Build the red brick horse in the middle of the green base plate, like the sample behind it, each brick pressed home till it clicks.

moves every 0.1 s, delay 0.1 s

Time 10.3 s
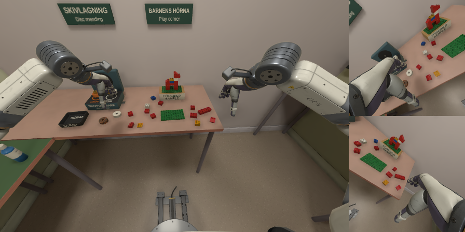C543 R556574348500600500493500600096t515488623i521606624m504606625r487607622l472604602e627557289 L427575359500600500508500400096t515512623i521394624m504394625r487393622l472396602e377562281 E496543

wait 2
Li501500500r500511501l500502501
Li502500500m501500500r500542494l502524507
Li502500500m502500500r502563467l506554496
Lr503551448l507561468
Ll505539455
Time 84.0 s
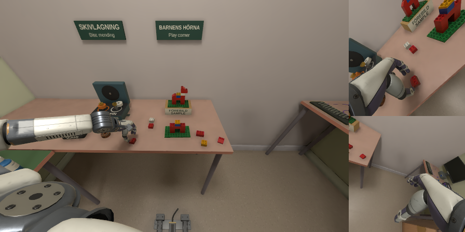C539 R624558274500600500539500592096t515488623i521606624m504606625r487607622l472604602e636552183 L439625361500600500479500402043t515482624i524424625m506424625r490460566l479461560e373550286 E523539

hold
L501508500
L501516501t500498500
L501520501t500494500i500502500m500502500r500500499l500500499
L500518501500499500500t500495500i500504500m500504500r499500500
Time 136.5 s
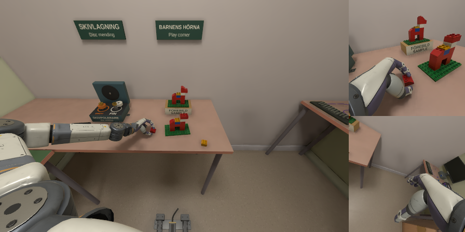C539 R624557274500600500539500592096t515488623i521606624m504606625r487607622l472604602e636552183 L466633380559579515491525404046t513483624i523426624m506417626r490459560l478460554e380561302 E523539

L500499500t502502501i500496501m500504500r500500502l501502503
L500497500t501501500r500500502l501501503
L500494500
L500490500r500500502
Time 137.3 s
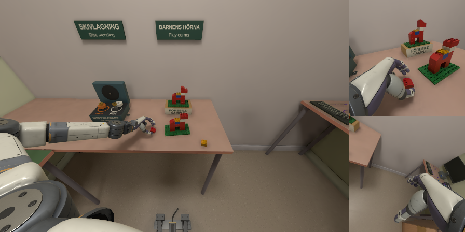C539 R624557274500600500539500592096t515488623i521606624m504606625r487607622l472604602e636552183 L465628380559579515491525404048t515485624i523422625m506421626r490459566l479461559e379560300 E523539

hold
Re500499500 L502498502498499505500t500497500i500501500m500502499e503493506
L502495503497499511500t501491500i500504500m500505499r500500498l500499499
L503494503496498516500t500496500i500502500m500502500r501500500l500499500
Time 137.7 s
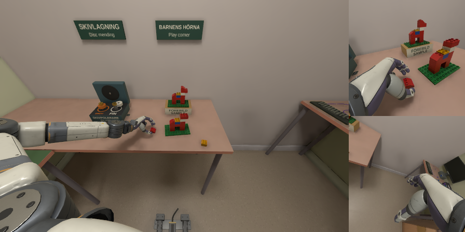C539 R624557274500600500539500592096t515488623i521606624m504606625r487607622l472604602e636552183 L466628380556581514491523403046t515483624i523422625m506422625r490460566l479461559e380558302 E523539

L502496502495498519500t500501500r500500501
L503497502494498520500e511493517
L503496502494498520500
L503496502493498520500
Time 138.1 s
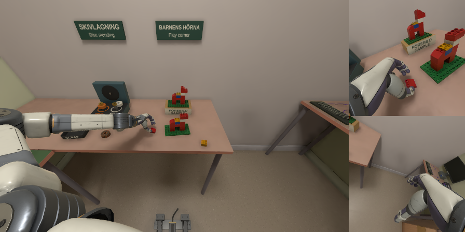C539 R624558274500600500539500592096t515488623i521606624m504606625r487607622l472604602e636552183 L466626381531595509489513401043t515482624i523424625m506424625r490460566l478460559e384554308 E523539

L504495503494498521500
L503497504494498520500
L503498504496498517500
L502499503497499512500
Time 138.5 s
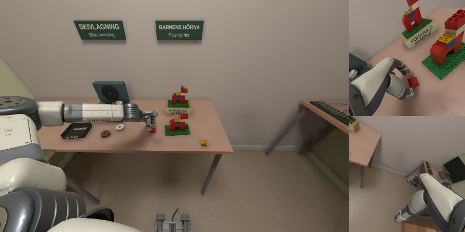C539 R624558274500600500539500592096t515488623i521606624m504606625r487607622l472604602e636552183 L466625382505600501490502401043t515482624i523424625m506424625r490460566l478460559e392550317 E523539

hold
hold
hold
hold
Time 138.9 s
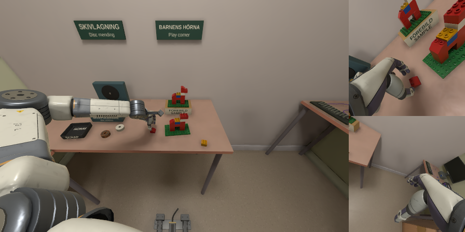C539 R624557274500600500539500592096t515488623i521606624m504606625r487607622l472604602e636552183 L466625382500600500490500400043t515482624i523424625m506424625r490460566l478460559e394549319 E523539

L500509501
L500517501m500501500
L500521500t500495500i500502500m500503500r500500499
L500518500t500496500i500505500m500505500r500499500
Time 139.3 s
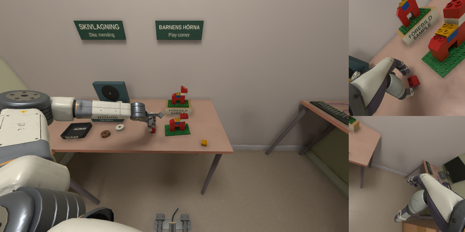C539 R624557274500600500539500592096t515488623i521606624m504606625r487607622l472604602e636552183 L466631382500600500490500401040t515480624i523425625m506426625r490460566l478460559e395551320 E523539

L500514500t500496500m500505500r500499500
L500510500t500496500i500505500m500505500r500500501
Li500505500m500505500
Lt500497500i500505500m500505500
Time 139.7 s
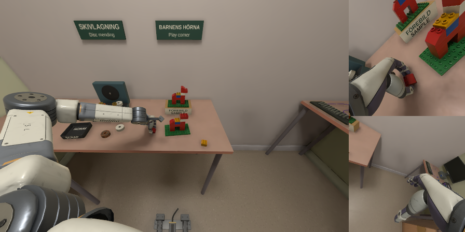C539 R624557274500600500539500592096t515488623i521606624m504606625r487607622l472604602e636552183 L466634382500600500490500400030t515477624i523431625m506432626r490460567l478460559e396552320 E523539

Lt500496500i500505500m500502500
Lt500494499i500503499m500503499r500500499
Lt502477494i499510497m500511496r500500497l501500498
Lt504463485i498517494m499518492
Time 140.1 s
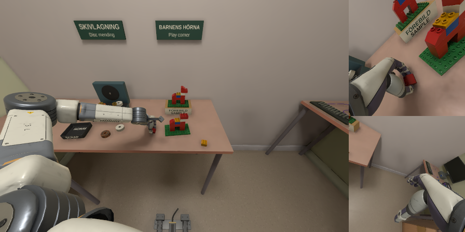C539 R624557274500600500539500592096t515488623i521606624m504606625r487607622l472604602e636552183 L466634382500600500490500400027t515475624i524433625m506433625r490460566l478460559e396552320 E523539

Lt505459482i497520493m499520491r500500497l501500497
L500497500t505459481i497522492m499522490r500500497
L500491500r500500497l501500498
L502482500r500500497l500500498
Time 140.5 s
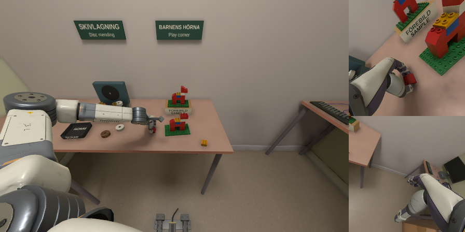C539 R624557274500600500539500592096t515488623i521606624m504606625r487607622l472604602e636552183 L466633382500600500490500400025t515473624i523433625m507433625r490460562l479460556e396552320 E523539

L505473500500498500500r500500497l500500498
L512465501500497500500
L522460502500496500500r500499497l500499498e513482509
L532460503500495501500
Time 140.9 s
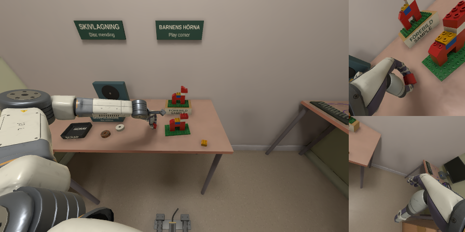C539 R624557274500600500539500592096t515488623i521606624m504606625r487607622l472604602e636552183 L472618383501600500494500400025t515473624i524433625m508433625r490460558l479460553e397548321 E523539

L540463504500494501500
L545468504499494500500r500499499l500499498
L548471505499494500500
L549475505500494500500e546483521
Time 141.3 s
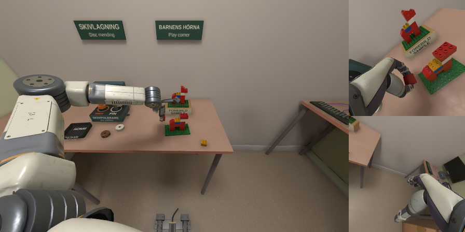C539 R624557274500600500539500592096t515488623i521606624m504606625r487607622l472604602e636552183 L490606384500600499503499400025t515473624i524433625m508433625r490459557l478459551e411541329 E523539

L548478505500494500500r499499499e547483518
L544482504500495500500
L540485503500496500500
L533492503501497500500
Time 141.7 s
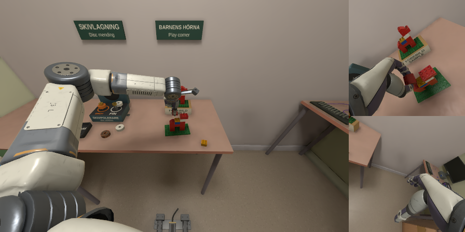C539 R624558274500600500539500592096t515488623i521606624m504606625r487607622l472604602e636552183 L507599386500600499509499400025t515473624i524433625m508433625r490458556l478458551e428535336 E523539

L525500502
L518506502500499500500
L509509501500499500500
L503508501
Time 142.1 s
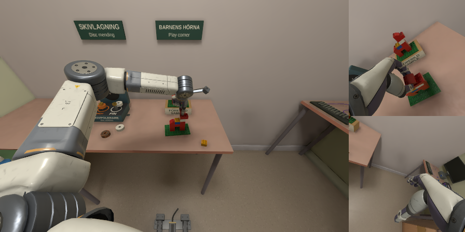C539 R624558274500600500539500592096t515488623i521606624m504606625r487607622l472604602e636552183 L513600387500600500511500401025t515473624i524433625m508433625r490458556l478458551e437536338 E523539

hold
hold
hold
L499502500
L498504500
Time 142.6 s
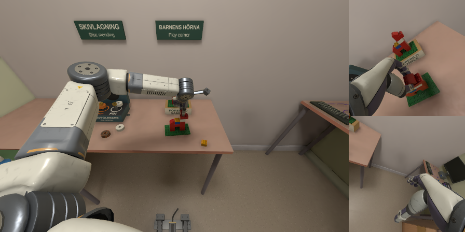C539 R624558274500600500539500592096t515488623i521606624m504606625r487607622l472604602e636552183 L513602387500600500511500401025t515473624i524433625m508433625r490458556l478458551e437537338 E523539

L498506500
L499506500
L500504500
hold
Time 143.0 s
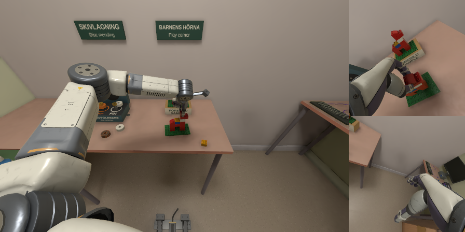C539 R624557274500600500539500592096t515488623i521606624m504606625r487607622l472604602e636552184 L512603387500600500511500401025t515473624i524433625m508433625r490458556l478458551e436538338 E523539

hold
L500507500e502498500
L500511500e502502501
L500514500e502503501
L500516500e503507502
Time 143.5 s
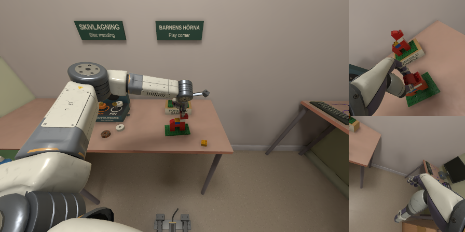C539 R624558274500600500539500592096t515488623i521606624m504606625r487607622l472604602e636552184 L513604387500600501511501401025t515473624i524433625m508433625r490458556l478458551e437538339 E523539

L500514500
hold
hold
L500507500t502478493i499511497m498511496
L500501500t500499500i500500501m500501500
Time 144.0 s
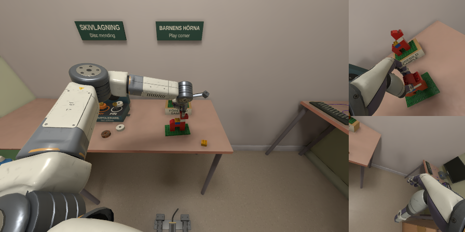C539 R624558274500600500539500592096t515488623i521606624m504606625r487607622l472604602e636552184 L513604388501600501511501401025t515473624i523434625m508433625r490458556l478458551e437538339 E523539

L500500500t500502500i500498500m500498500
Lt500504500i500496500m501496500
Lt500504500i500495500m500495500r500501502l500501501
L500500500i500495500r501503503l501502505
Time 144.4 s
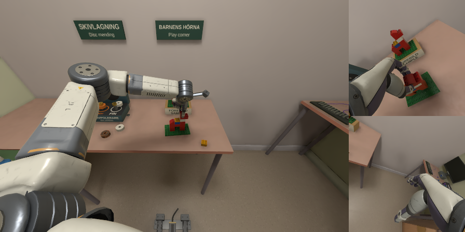C539 R624558274500600500539500592096t515488623i521606624m504606625r487607622l472604602e636552183 L512604387500600500511500401032t515477624i524430625m508430625r490458556l478459551e437537338 E523539

Lt500501500i500499500m499499500r500501506l500501504
L500499501t500505500i500495500m499495500l501502504
L500493500t500517500i500484500m499483500r500501503l500501504
L500485499t500517500i500483500m500482500r500500502l501501504
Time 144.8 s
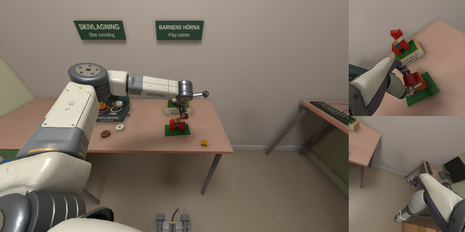C539 R624558274500600500539500592096t515488623i521606624m504606625r487607622l472604602e636552183 L512603387500600500511500401048t515485624i524421626m507422626r490460562l478461556e437537338 E523539

L497476497r500500502l500499503
L493471493t500505500r500500502l501500502e490485494
L484468487r500500502e481483491
L477468480e473484488
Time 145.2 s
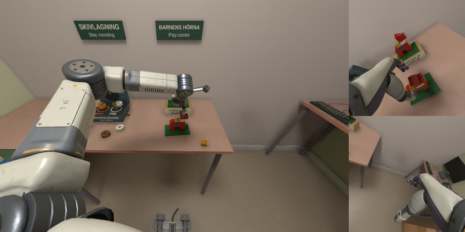C539 R624558274500600500539500592096t515488623i521606624m504606625r487607622l472604602e636552183 L510593384500600500511500401072t515497624i524410626m507409625r490460565l479461560e432532336 E523539

L471471475e467488486
L470476473e466491485
L473483476
L479489481
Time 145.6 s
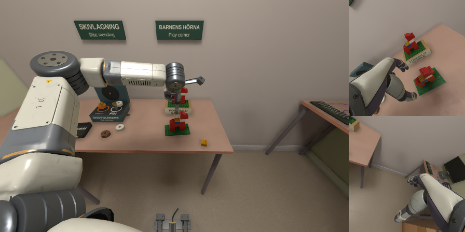C539 R624557274500600500539500592096t515488623i521606624m504606625r487607622l472604602e636552183 L500583375500600501511501401073t515497624i524410626m507409625r490460565l479461560e420528330 E523539

L488496489
L496499496
hold
hold
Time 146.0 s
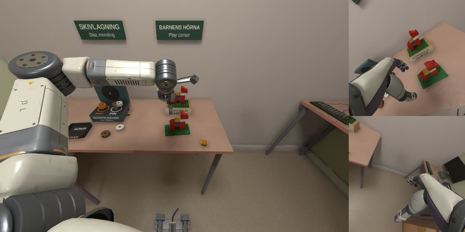C539 R624557274500600500539500592096t515488623i521606624m504606625r487607622l472604602e636552183 L495582371500600500511500401073t515497624i524410626m507409625r490460565l479461560e416528329 E523539

hold
hold
hold
hold
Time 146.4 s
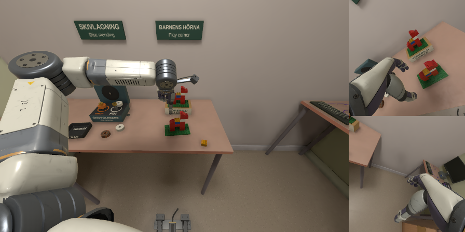C539 R624557274500600500539500592096t515488623i521606624m504606625r487607622l472604602e636552183 L496582371500600500511500401073t515497624i524410626m507409625r490460565l479461560e416528329 E523539

hold
hold
hold
hold
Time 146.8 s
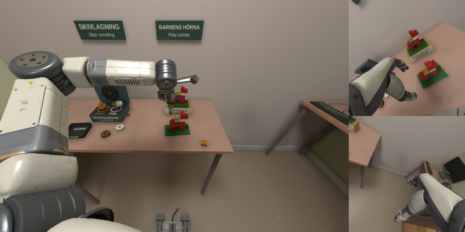C539 R624557274500600500539500592096t515488623i521606624m504606625r487607622l472604602e636552183 L496582371500600500511500401073t515497624i524410626m507409625r490460565l479461560e416528329 E523539

done
